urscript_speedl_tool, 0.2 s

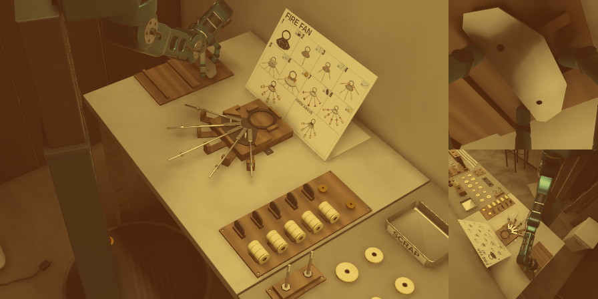R -61 1295 1695, 0 100 0, 90 0 -44, 86, tips 0 -53 153, 41 24 153, -46 26 152. Base. Camera 1324, 1 71 70, 100 -1 0

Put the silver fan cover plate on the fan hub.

speedl(in_tool([0.000, 0.000, 0.000, 0.00, 0.00, 0.00]), a=5)
rq_move(138)
set_thumb([0.000, 0.000, 0.000])
set_index([-0.035, -0.022, -0.007])
set_middle([0.000, 0.000, 0.000])
set_base([0.000, 0.000, 0.00])
